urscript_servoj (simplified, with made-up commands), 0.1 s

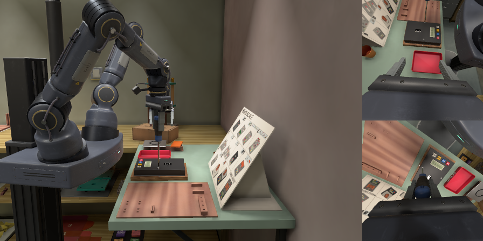R joints -15 39 37 105 -40 65 -153, 351 36 204, 0 0 -100, -72 69 0, 32. L joints 31 16 -21 118 30 66 -150, 296 315 159, 14 -69 -71, -98 -20 0, 89. Torso joints 568. Base. Camera 616 -1023 443, -16 97 -19, 99 17 1
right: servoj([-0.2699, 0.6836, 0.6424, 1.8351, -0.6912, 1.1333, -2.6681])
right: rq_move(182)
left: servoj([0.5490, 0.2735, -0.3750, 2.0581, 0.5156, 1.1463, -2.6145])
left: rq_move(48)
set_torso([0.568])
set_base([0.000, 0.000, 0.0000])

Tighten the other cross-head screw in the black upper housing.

right: servoj([-0.2389, 0.7061, 0.6858, 1.8361, -0.7227, 1.1479, -2.8587])
right: rq_move(255)
set_base([0.000, 0.000, -0.0001])
